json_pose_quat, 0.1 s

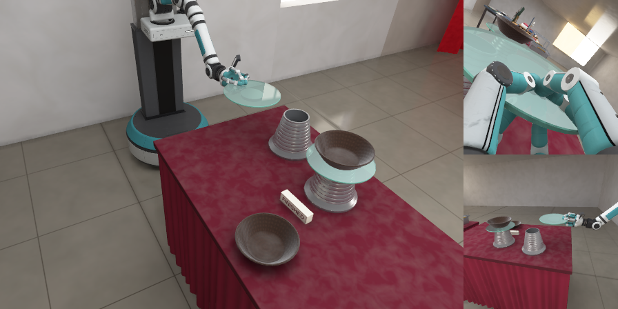R 955 66 230, 98 7 16, 12 -94 -32, 9, tips 0 -13 142, 4 -3 138, 8 6 141, -10 10 142, -14 0 142. Base. Camera 2141 -620 945, -68 38 -63, 45 89 5
{"arm": {"position": [0.955, 0.066, 0.230], "rotation": [0.153, -0.641, 0.082, -0.748], "gripper": 0.009, "thumb": [0.000, -0.013, 0.142], "index": [0.004, -0.003, 0.138], "middle": [0.008, 0.006, 0.141], "ring": [-0.010, 0.010, 0.142], "little": [-0.014, 0.000, 0.142]}, "base": [0.000, 0.000, 0.000]}

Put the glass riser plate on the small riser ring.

{"arm": {"position": [0.955, 0.066, 0.232], "rotation": [0.155, -0.633, 0.081, -0.755], "gripper": 0.013, "thumb": [0.000, 0.007, 0.127], "index": [-0.017, 0.005, 0.119], "middle": [-0.011, -0.015, 0.117], "ring": [0.011, -0.015, 0.116], "little": [0.017, 0.005, 0.116]}, "base": [0.040, 0.024, 0.001]}
